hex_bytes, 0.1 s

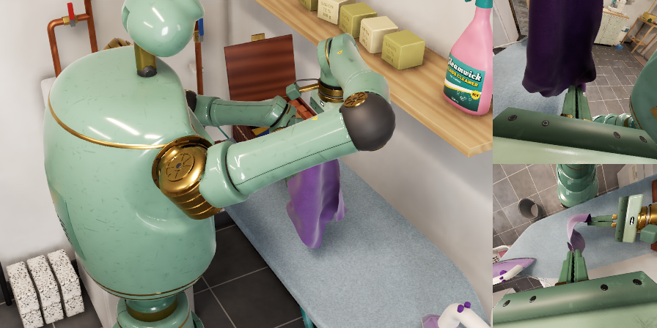R 161 828 1231, -6 100 -3, -35 0 94, 2. L 101 981 1276, 16 45 -88, -98 -1 -18, 2. Base. Camera 2016, -1 58 82, 100 1 0

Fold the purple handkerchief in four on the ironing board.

8207F481C7F38198BDF5F80081A7AB8157887D7FFF800800800
